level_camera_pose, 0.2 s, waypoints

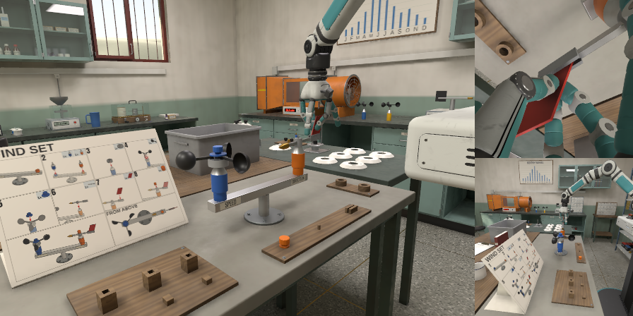R 256 136 1032, 0 100 6, -68 -4 74, 0, tips 0 -5 145, 89 -29 145, 5 7 146, -5 7 146, -89 -29 145. Base. Camera 380, -1 22 97, 100 3 0
R564534508500600506432496574000t500500500i500500500m500500500r500500500l500500500 B500500500

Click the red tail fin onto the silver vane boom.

R564534508500600507432495574015t499514489m492487488r508488488
